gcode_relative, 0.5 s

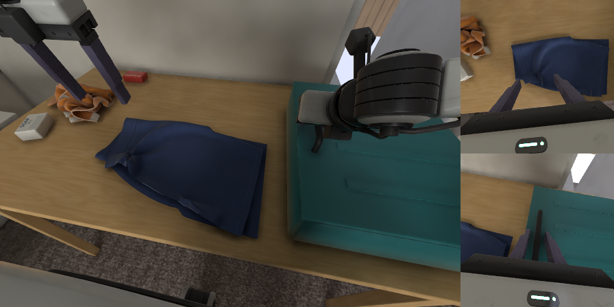R 528 -110 885, 71 0 -71, 1 -100 1, 39. L 428 340 962, 17 0 -99, 5 -100 1, 89. Base. Head 11 49. Camera 147 15 1168, 65 13 -75, 20 -98 0

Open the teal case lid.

T1 G91 G1 X0.0 Y0.0 Z0.0 A0.0 B0.0 C0.0 S21.4
